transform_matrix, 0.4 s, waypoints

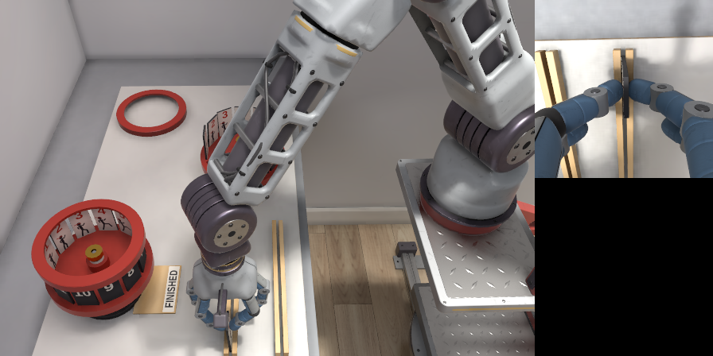R 727 224 90, 0 0 -100, 100 -1 0, 2, tips 18 -7 146, 18 11 147, -18 41 147, -18 -41 146. Base. Camera 677 619 807, -2 -70 -72, -100 3 0
matrix: 0.009 1.000 0.001 0.727 1.000 -0.009 0.000 0.224 0.000 0.001 -1.000 0.090; gripper: 0.002; thumb: 0.018 -0.007 0.146; index: 0.018 0.011 0.147; middle: -0.018 0.041 0.147; ring: -0.018 -0.041 0.146
base: 0.000 0.000 0.000

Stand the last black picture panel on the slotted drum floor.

matrix: -0.017 1.000 0.000 0.731 1.000 0.017 0.000 0.209 0.000 0.000 -1.000 0.128; gripper: 0.000; thumb: 0.018 -0.004 0.146; index: 0.018 0.004 0.145; ring: -0.018 -0.041 0.147
